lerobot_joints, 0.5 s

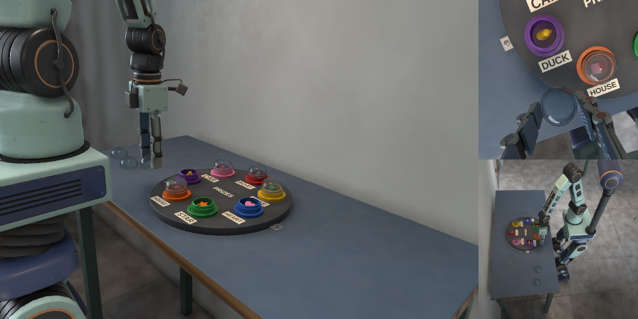R joints -23 14 0 142 1 23 29, 304 115 104, 0 1 -100, -14 -99 -1, 50. Torso joints 416. Base. Camera -154 -673 412, 66 68 -33, 73 -69 4
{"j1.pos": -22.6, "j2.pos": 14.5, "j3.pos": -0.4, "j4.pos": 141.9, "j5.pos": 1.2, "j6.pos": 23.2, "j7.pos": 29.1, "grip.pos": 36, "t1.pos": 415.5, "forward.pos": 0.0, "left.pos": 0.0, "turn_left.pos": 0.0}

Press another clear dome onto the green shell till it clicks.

{"j1.pos": -3.2, "j2.pos": 12.1, "j3.pos": -4.6, "j4.pos": 143.3, "j5.pos": 2.0, "j6.pos": 24.4, "j7.pos": 4.2, "grip.pos": 30, "t1.pos": 415.5, "forward.pos": 0.0, "left.pos": 0.1, "turn_left.pos": 0.0}
